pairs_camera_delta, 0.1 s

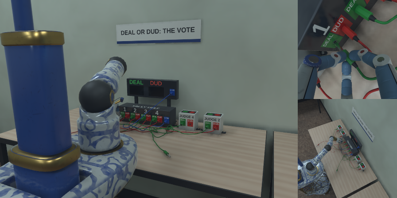R -194 112 1565, 39 58 72, -21 81 -54, 8, tips 0 -10 144, 11 6 144, -12 5 144. Base. Camera 489, -2 -98 -21

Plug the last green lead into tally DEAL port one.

position x=+3 y=-2 z=+6 rotation rx=+0.3 ry=+0.1 rz=-0.3 grip=-8 thumb thumb_x=+0 thumb_y=+0 thumb_z=-1 index index_x=-14 index_y=-1 index_z=-6 middle middle_x=+14 middle_y=-3 middle_z=-7 | base forward=+0 left=+0 turn_left=+0.0
